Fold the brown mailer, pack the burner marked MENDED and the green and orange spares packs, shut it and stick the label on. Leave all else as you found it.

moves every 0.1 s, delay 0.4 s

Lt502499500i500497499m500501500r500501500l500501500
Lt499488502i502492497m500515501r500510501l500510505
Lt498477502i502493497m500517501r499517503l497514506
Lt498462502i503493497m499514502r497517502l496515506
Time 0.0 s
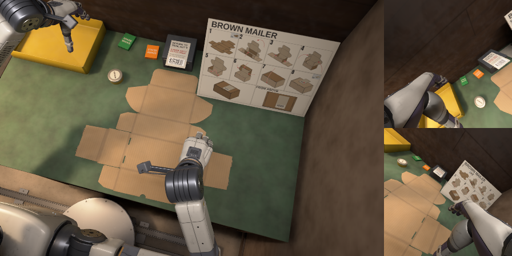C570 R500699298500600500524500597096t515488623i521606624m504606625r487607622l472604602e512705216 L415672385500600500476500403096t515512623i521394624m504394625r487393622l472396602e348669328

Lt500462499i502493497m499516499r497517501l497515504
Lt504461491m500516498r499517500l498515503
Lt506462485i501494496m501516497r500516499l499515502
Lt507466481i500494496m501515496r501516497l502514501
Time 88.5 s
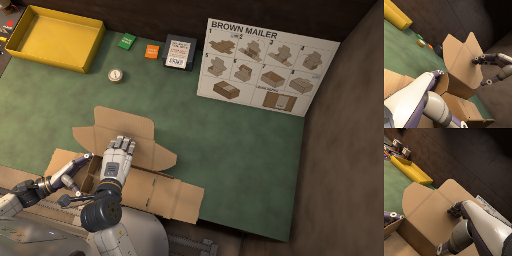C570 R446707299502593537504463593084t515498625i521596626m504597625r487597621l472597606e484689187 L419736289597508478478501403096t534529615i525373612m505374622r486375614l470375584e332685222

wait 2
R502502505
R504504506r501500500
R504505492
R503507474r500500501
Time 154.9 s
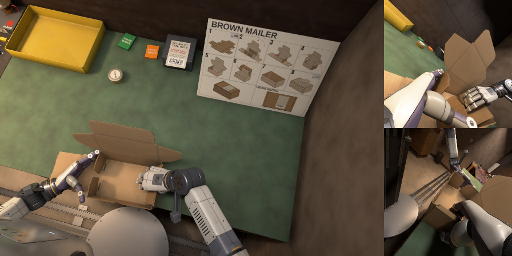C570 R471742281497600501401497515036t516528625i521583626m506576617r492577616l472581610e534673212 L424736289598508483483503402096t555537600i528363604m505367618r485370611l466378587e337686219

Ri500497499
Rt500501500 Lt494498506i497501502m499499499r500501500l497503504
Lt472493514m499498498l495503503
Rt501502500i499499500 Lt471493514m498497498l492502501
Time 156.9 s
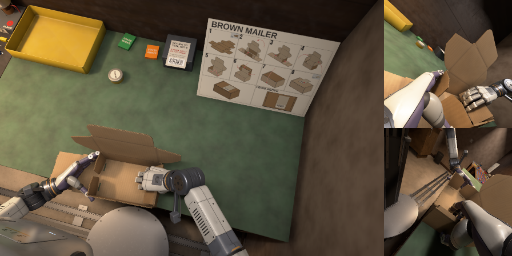C570 R471742281497600501401497515044t515526623i522586625m504585620r488585616l471584610e534673212 L424736289598508483482504402096t501527614i527365606m504368619r485371611l466378587e337686220

Ri501484496m501489499r501489499l503487498
Ri499485495m501489498r501490499l504487497
Ri497486494m501489497r502489498l505488496
Ri496487494m500489497r502489497l505488495
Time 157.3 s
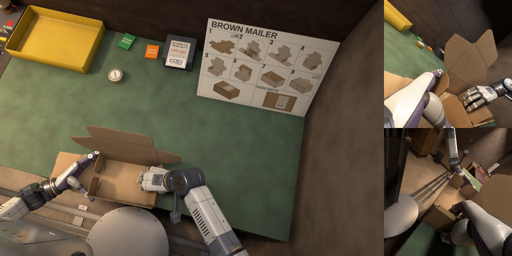C570 R471741281497600501401497515031t514528626i523574625m503576623r485574618l470568611e534673212 L424735289598508482482504402096t502528614i527362604m504369619r485371611l465378586e337686220

hold
hold
Rt501507499m501490496r501490496l500501499
Rt502507499m501490496l499504499
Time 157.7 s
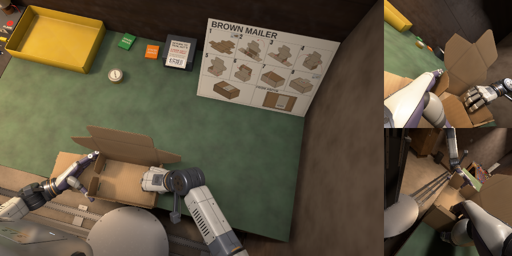C570 R471742281497600501401497515015t514528626i523555620m504561620r487560617l475553608e534673212 L424735289598508482482504402096t502528614i527362604m504369619r485371611l465378586e337687220

Rt509491500i500504504m500498503r500499503l496510504
Rt515478498i500505504m499501504l497506503
Rt516476498i500506504m499502504r500503504l499501502
Rt514480496i500505503m499503504r500504504l500499501
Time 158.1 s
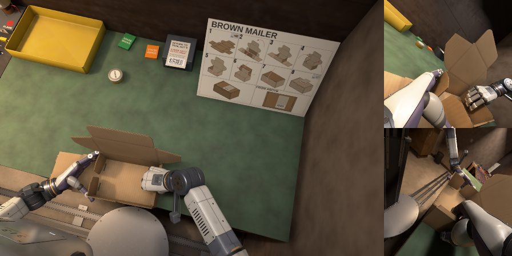C570 R471742281497600500401497515008t514528626i520549617m504552618r488550614l477547605e534673212 L424735289598508482482504402096t502528614i527362604m504369619r485371611l465378586e337687220

Rt513491497i500504503m499504504r500505504
Rt510497497m500505504r500505504l499501502
Rt505501499m501505504r499503502l499502501
Rt505501499m502504504r499501501
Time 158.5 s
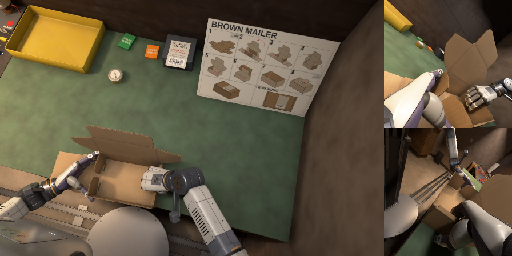C570 R471742281497600501401497515027t527510625i520553621m504550621r488550617l474555608e534673212 L424735289598508482482504402096t502528614i527362604m504369619r485371611l465378586e337687220

Rt505501499m502502502
Rt506500499m501498499r500499500
Rt508500498m499497497r500498499
Rt509500497m499497497r501497499
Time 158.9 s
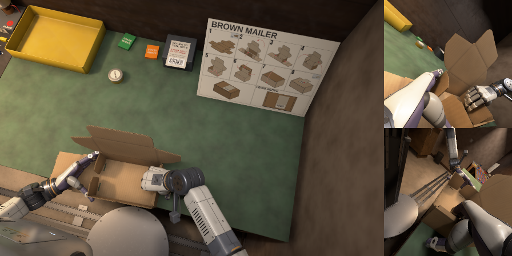C570 R471742281497600501401497515040t541501622i520557624m504556626r488555622l473555610e534673212 L424735289598508482482504402096t502528614i527362604m504369619r485371611l465378586e337687220

Rt511501497m498496497r501497498
Rt510501497m499495497r501497499
Rt509501497m499495497
Rt510501496m500495498r500499500
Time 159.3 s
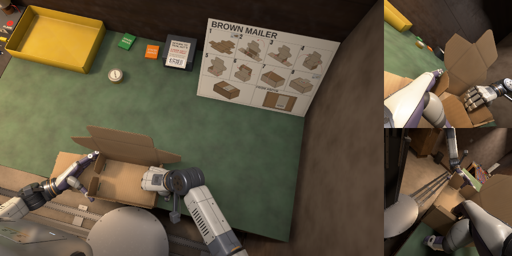C570 R471742281497600501401497515040t548502621i520557624m505557627r487555622l472556610e534673212 L424735289598508482482504402096t502528614i527362604m504369619r485371611l465378586e337687220

Rt510502495m501497500r499501501
Rt511502494m502499501r499502501
Rt510502494m502502502
R500500500500500504500t510502493m502504502
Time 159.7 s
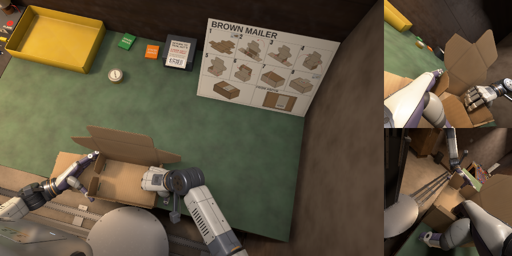C570 R471742281497600501401497515037t560503617i520557624m503553624r488553621l472556610e534673212 L424735289598508482482504402096t502528614i527362604m504369619r485371611l465378586e337687220

R499499500501500510500t510502493m502506502
R498499500502500514500t509502494m500505501
R498499500503501515500m498501499
R498499500503501515500m498498498r501499499
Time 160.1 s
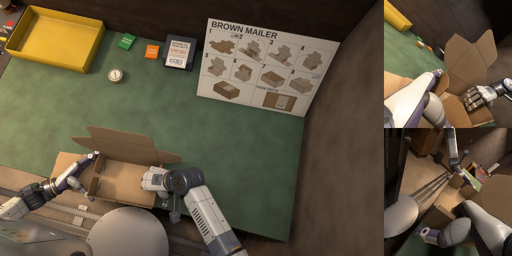C570 R471742281497600501401497515035t574505610i520557624m505553625r487554622l472556610e534673212 L424735289598508482482504402096t502528614i527362604m504369619r485371611l465378586e337687220

R498498500502501516500m499496499r501499498
R498499500502500512500r501498498
R499500501501500506500m500498500r501498498
Rr500498500
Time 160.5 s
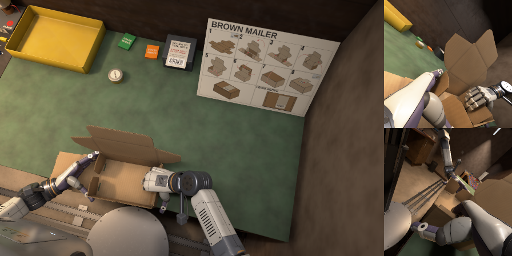C570 R469741281479598503403479515035t585508603i520557624m505558627r487556622l472556610e534673209 L424735289598508482482504402096t502528614i527362604m504369619r485371611l465378586e337687220

Rm500498499r500498501
Rm500499500r499499502
Rm500499499r498500502
hold
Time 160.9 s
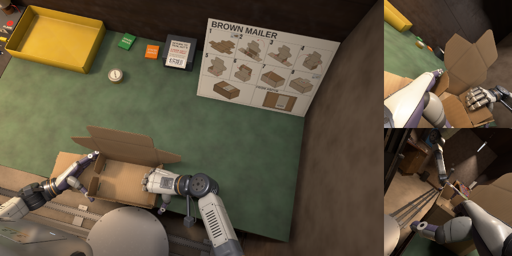C570 R468740281463593506408462514033t586508602i520557624m504555626r488555620l472556610e532674207 L424735289598508482482504402096t502528614i527362604m504369619r485371611l465378586e337687220

R501501501r499501500
Rr501501499
Rm500499499r502501498
R501500501r501500499
hold
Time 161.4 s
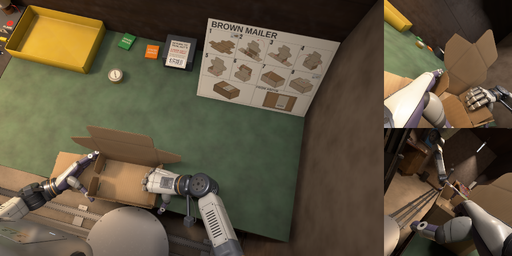C570 R468740281463593506408462514033t586508602i520557624m504555625r486555623l472556610e532674207 L424735289598508482482504402096t502528614i527362604m504369619r485371611l465378586e337687220

Rt498509501i500486494m501492494r501491495l502496498
Ri500485493m501486491r501489494l503495497
Ri500487494r502489493l503495497
Ri499488493m501492496r501493494l502495497
Ri499489492m501496497l502496497
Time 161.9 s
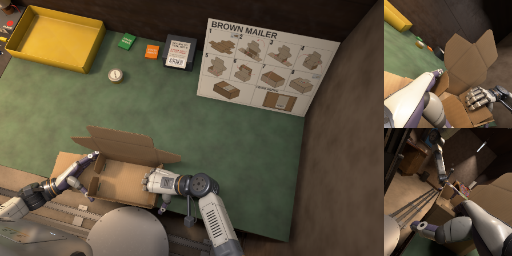C570 R468740281463593506408463514033t586508602i520557624m504555625r487555622l472556610e532674207 L424735289598508482482504402096t502528614i527362604m504369619r485371611l465378586e337687220

Ri499490493m501496497r500498496l502496497
Ri500494494r500498496l502497497
Ri500498496l501497497
Ri500501498l501498497
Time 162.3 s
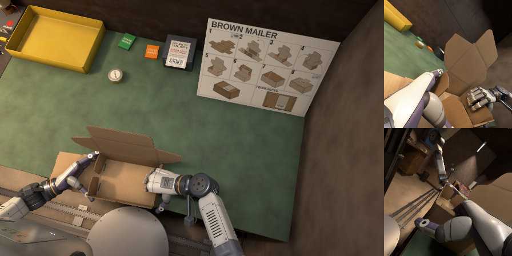C570 R468740281463593506408463515011t584517603i520542617m504542617r489543614l476550606e532674207 L424735289598508482482504402096t502528614i527362604m504369619r485371611l465378586e337687220

Ri500503499l502498497
Ri500503500
Ri500503502m500497498
Ri500501502m500495495l501499499
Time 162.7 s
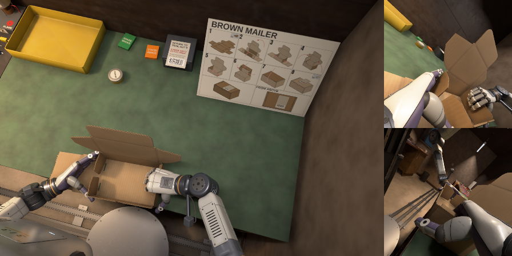C570 R468740281463593506408462515006t584517603i520537613m505539614r489540609l477545602e532674207 L424735289598508482482504402096t502528614i527362604m504369619r485371611l465378586e337687220

R501501501i500499501m501494494r500499499l501499498
R502504501i500498500r501499498
R504508501l502499498 Lt516500503i498504504m500499500r500500501l496499499
R505510500i500499500r500499499l502499499 Lt516498504l494500500
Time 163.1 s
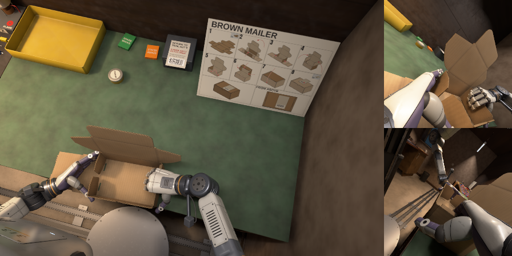C570 R468740281463593506408463514008t584517603i520541613m505539614r489540609l478543600e532674207 L424735289598508483482504402096t502528614i527362604m504369619r485371611l465378586e337687220

R506511500l501499501 Lt516497503r500502502l491501501
R505511500r500499501 Lt518501500m501502501l489501500
R504511500r500499502l501499502 Lt518504497i499500499m501504501r499503503l489500498
R504511500l500499501 Lt512502498r499503503l488499497
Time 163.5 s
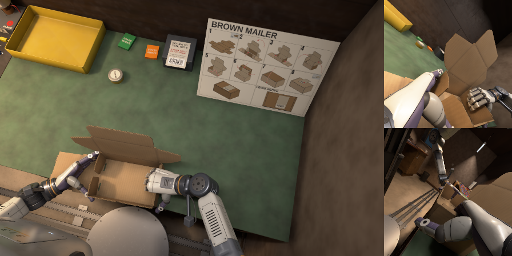C570 R468741281463593506408462514007t584517603i520540614m506537612r490540607l478543598e531675207 L424735289598507482482504402096t505527615i526363605m504368618r485371611l466378586e337687220

R504511500
R505514500r500500499l499500499 Lt490500501i501496497m500500501r501498498l495499499
R505515499l499502499 Lt491500501i502495495m500499501r502495495l494500498
R505514499l499504499 Lt492501500r503495494l491499496
